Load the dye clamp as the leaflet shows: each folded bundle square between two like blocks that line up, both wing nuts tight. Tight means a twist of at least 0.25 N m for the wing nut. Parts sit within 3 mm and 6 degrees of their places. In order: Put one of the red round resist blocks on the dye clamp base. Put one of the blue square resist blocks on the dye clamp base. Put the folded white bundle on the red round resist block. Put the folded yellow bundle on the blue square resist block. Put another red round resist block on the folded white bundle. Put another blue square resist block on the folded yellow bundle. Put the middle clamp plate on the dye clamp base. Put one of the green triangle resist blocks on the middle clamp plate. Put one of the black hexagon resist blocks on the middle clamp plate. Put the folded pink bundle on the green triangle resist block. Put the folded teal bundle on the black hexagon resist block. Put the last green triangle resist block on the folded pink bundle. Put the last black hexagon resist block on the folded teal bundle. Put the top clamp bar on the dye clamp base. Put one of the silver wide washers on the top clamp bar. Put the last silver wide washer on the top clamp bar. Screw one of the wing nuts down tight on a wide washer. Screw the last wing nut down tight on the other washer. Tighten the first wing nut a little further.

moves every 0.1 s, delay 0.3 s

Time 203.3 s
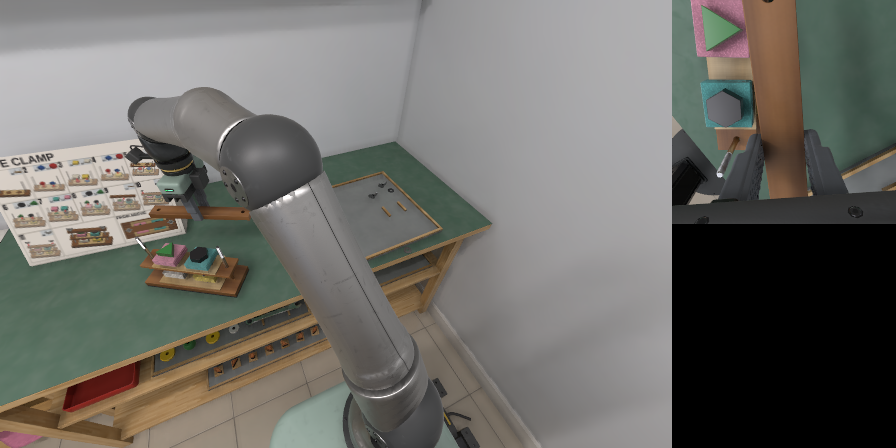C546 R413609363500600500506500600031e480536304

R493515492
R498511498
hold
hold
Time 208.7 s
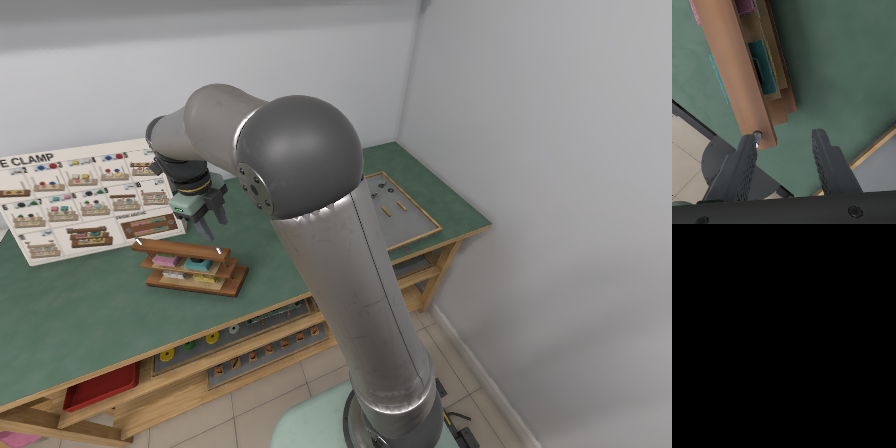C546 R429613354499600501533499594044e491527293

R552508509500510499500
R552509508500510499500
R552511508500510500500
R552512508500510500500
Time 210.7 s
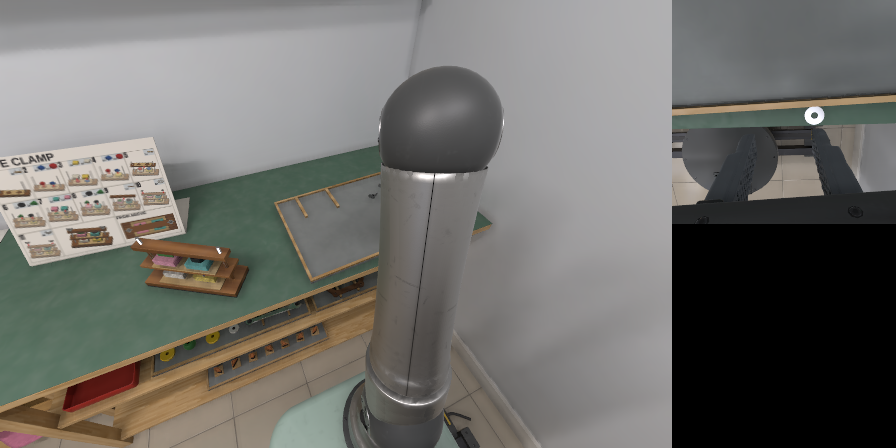C546 R545636372500600500591500542044e518526303

hold
hold
hold
R501512501500500499484
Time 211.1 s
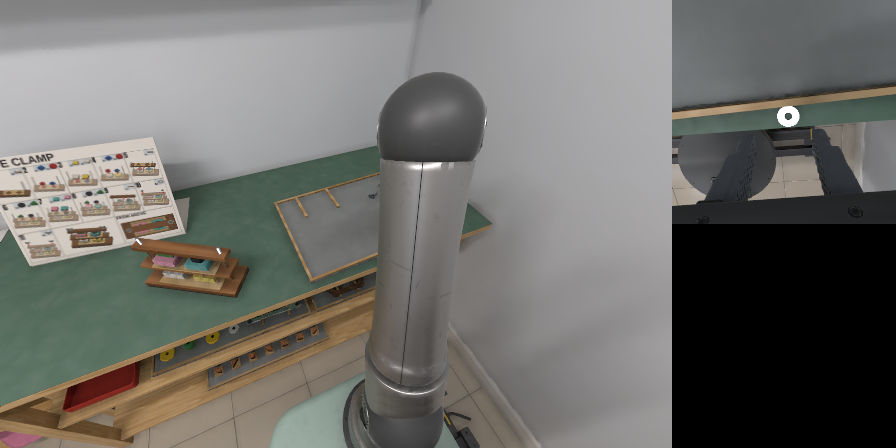C546 R551642373500600500592500539044e519529308

R503524501
R503529501
R503527500
R501521501
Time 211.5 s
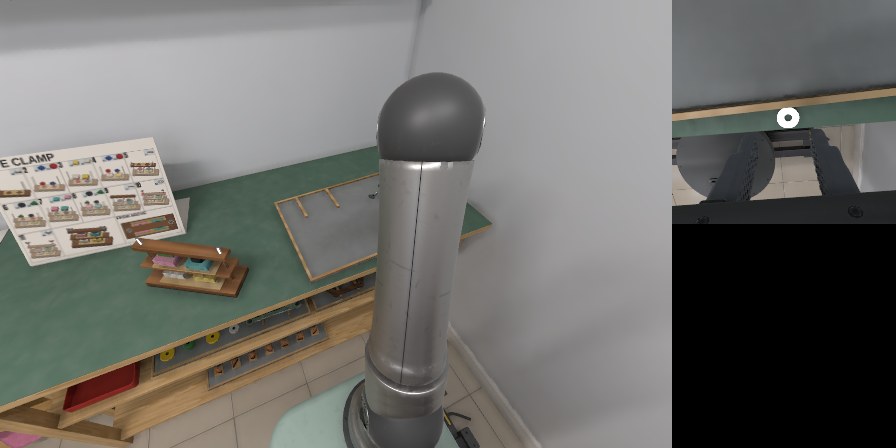C546 R551644373500600500592500539029e519529310

R500514500
hold
R500501500
hold
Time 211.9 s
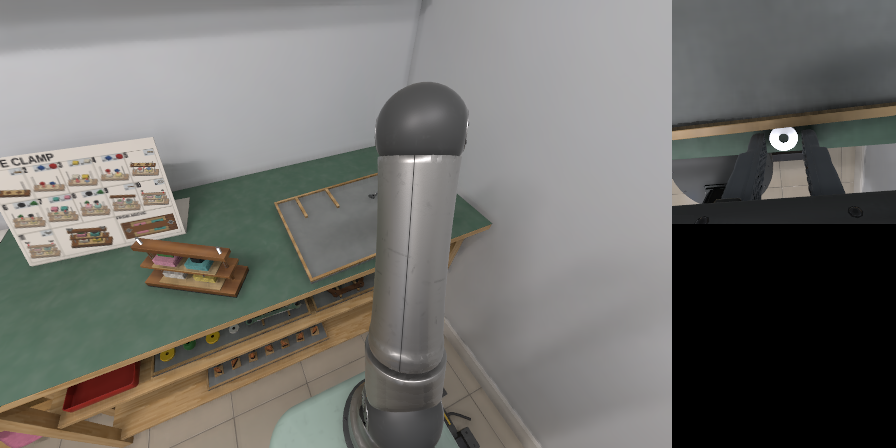C546 R552655373501600500592500539028e520533317

hold
R500500500500500500490
hold
hold
hold
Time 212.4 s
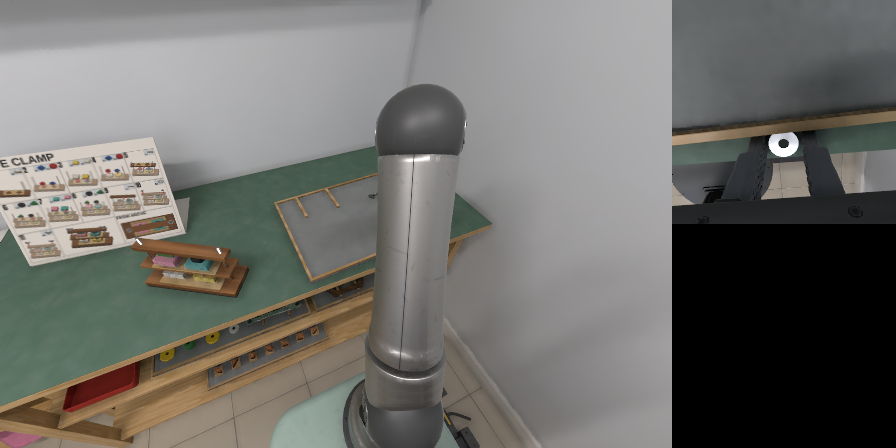C546 R552657373501600500592499539028e520534318

R500499500500500500493
R500493500500500500504
R500485500
R500479500
R500477500
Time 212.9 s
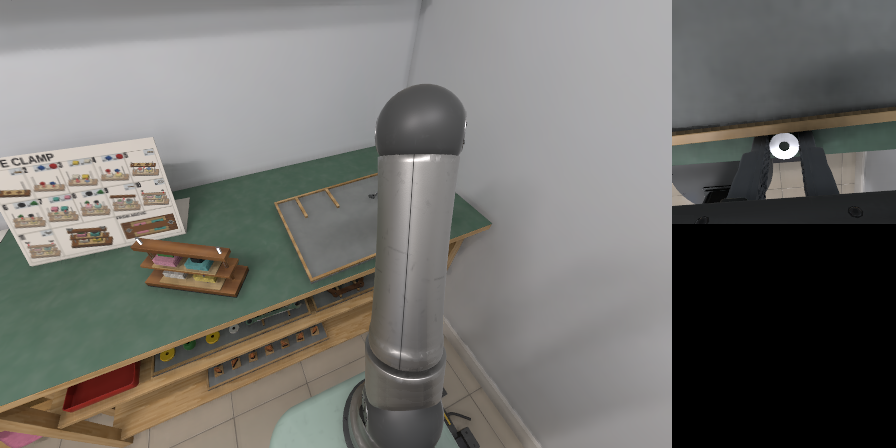C546 R552657373501600500592500539023e520534318

R500480500
R500486500
R500493500
hold
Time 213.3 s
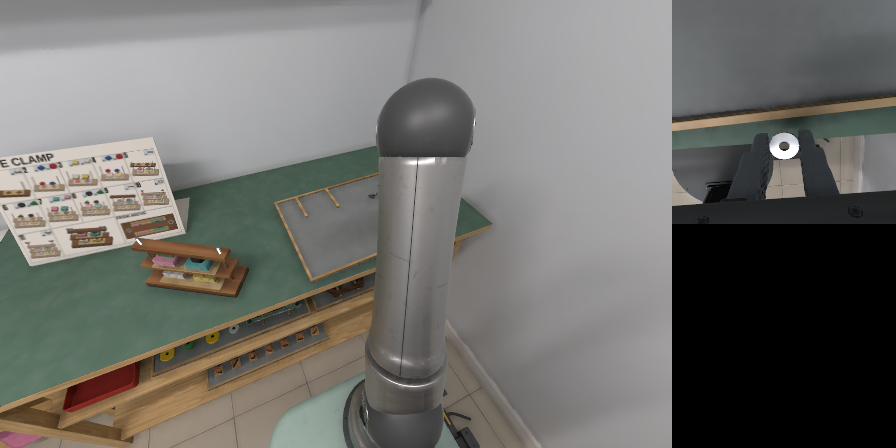C546 R552648373501600500592499539023e519531313

hold
R489497499
R476493498
R464489496
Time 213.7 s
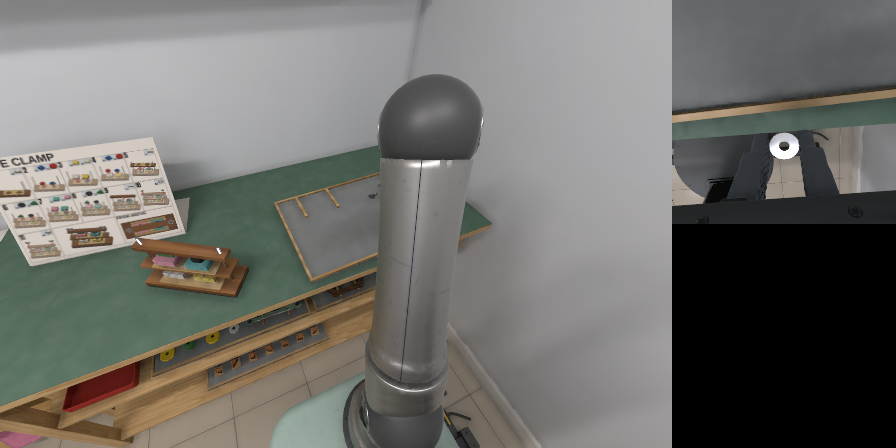C546 R552645373500600500592500539023e519530310

R456487495
R451486494
R450485494500500501500
R450485494
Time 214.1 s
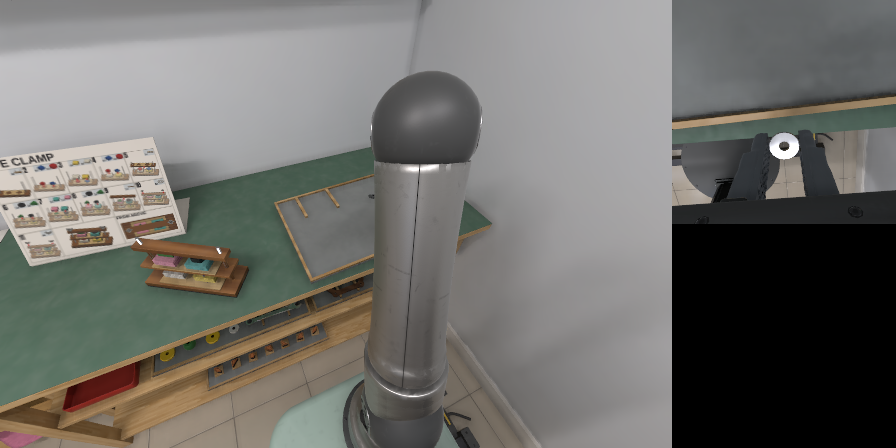C546 R542642372501600500592499539023e516527306

R450486494
R450486494
R450485495
R450485494
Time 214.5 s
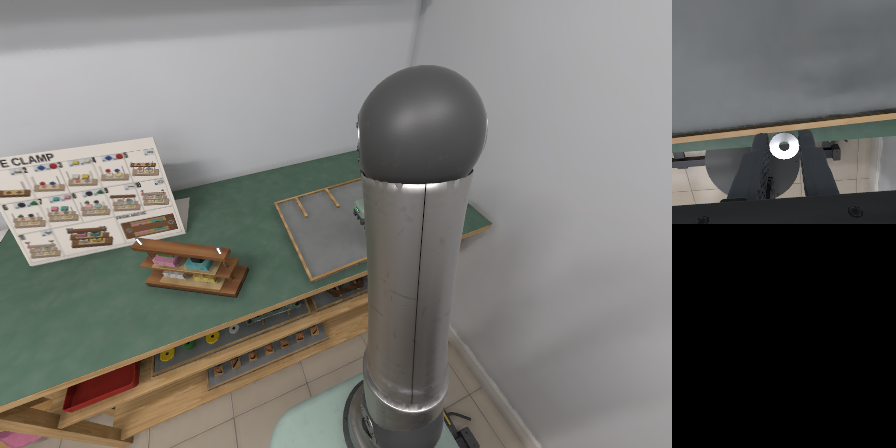C546 R520635370500600501592500539023e512524296

R450486494
R450486494
R450485495
R450485495
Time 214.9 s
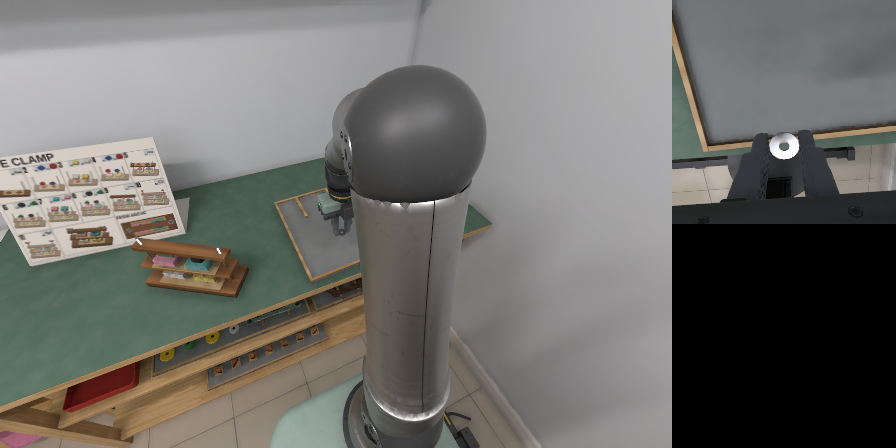C546 R498629368500600500592500539023e509523291

R450486494
R450486494501500500500
R450486494
R450487494e480506502
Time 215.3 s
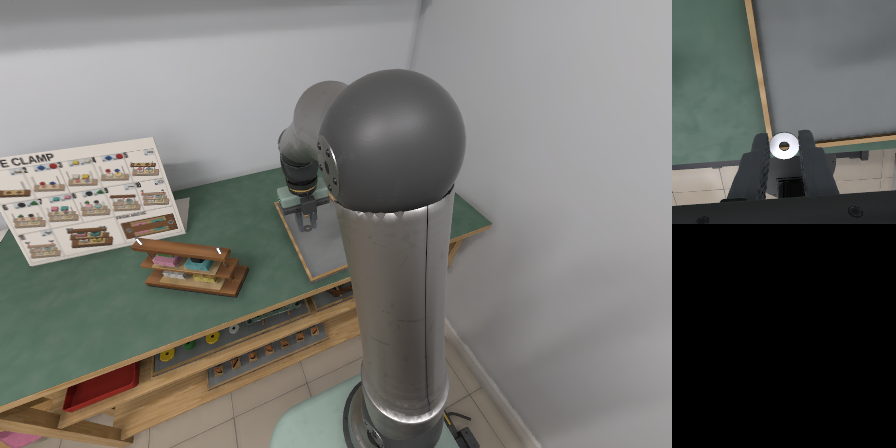C546 R475622365500600500592500539023e505523290

R449489495
R449489494
R449490494
R449491494
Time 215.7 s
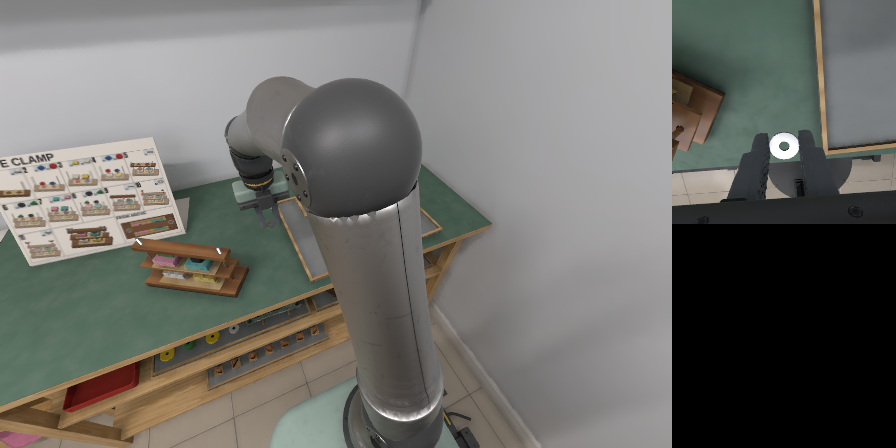C546 R453616363501600501592499539023e497525290

R449492495
R449493494
R448494494
R448494494
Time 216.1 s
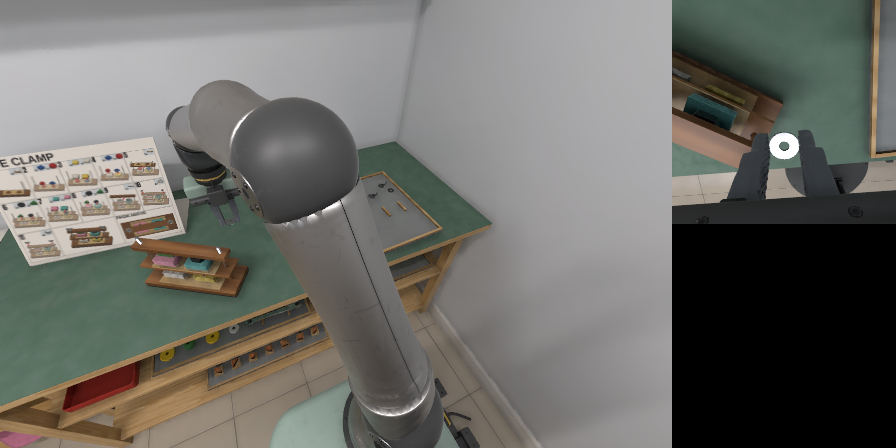C546 R430611360501600501592499539023e487529293

R448494494
R449494495
R449494495
R451494495
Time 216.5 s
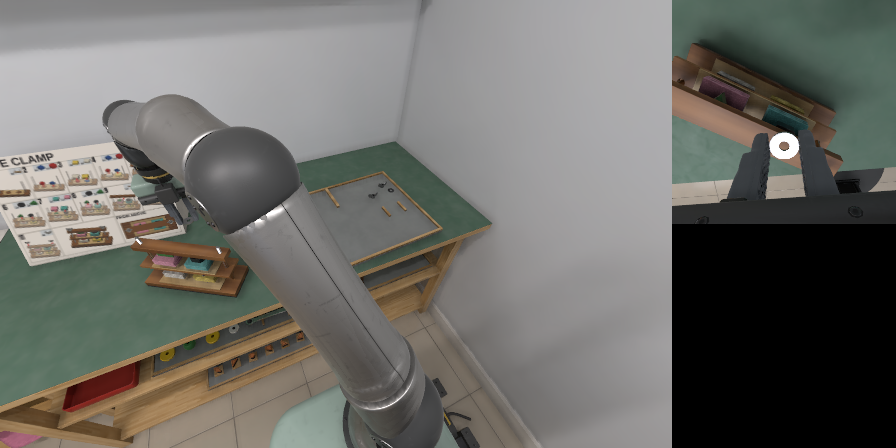C546 R406608358501600501592499539023e473537298

R455496495
R469504496
R484511498
R494508500
